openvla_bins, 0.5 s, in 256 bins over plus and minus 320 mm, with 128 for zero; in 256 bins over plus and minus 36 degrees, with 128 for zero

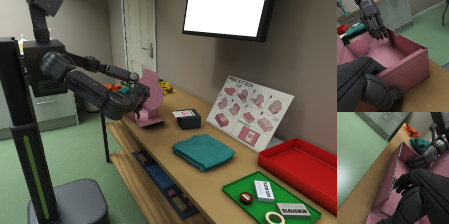R -186 17 1390, 1 92 39, -39 -36 85, 64, tips 13 1 105, 18 78 106, 3 78 105, -11 78 102, -23 78 91. L -256 -40 1602, -28 94 19, -47 -31 83, 2, tips 16 -33 103, 18 -49 105, 4 -48 104, -11 -47 101, -23 -47 91. Base. Camera 1379, 0 -92 -40

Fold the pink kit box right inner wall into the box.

152 116 112 152 124 137 205 128 128 128 128 128 128 128 128 128 128 128 128 128 128 128 128 128 128 128 128 128 2 127 128 128 128 128 128 128 128 128 128 128 128 128 129 128 128 128 128
